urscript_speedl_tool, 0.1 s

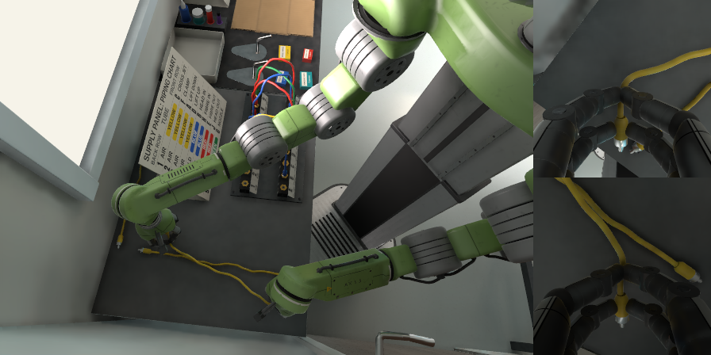R -259 926 206, 2 100 -6, -89 0 -45, 0, tips 19 -4 146, 18 6 148, -18 10 146, -18 -12 146. L 65 925 36, -4 100 -3, -58 0 81, 0, tips 19 3 146, 18 -7 147, -18 -12 145, -18 11 145. Base. Camera 1776, 3 92 39, 100 -3 0

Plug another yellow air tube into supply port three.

speedl(in_tool([0.011, 0.021, -0.040, -0.05, 0.19, -0.09]), a=5) # right
rq_move(255) # right
set_thumb([0.000, 0.000, 0.000]) # right
set_index([0.000, 0.000, 0.000]) # right
set_middle([0.000, 0.000, 0.000]) # right
set_ring([0.000, 0.000, 0.000]) # right
speedl(in_tool([0.000, 0.014, -0.015, 0.08, 0.25, 0.17]), a=5) # left
rq_move(255) # left
set_thumb([0.000, 0.000, 0.000]) # left
set_index([0.000, 0.000, 0.000]) # left
set_middle([0.000, 0.000, 0.000]) # left
set_ring([0.000, 0.000, 0.000]) # left
set_base([0.000, 0.000, 0.00])
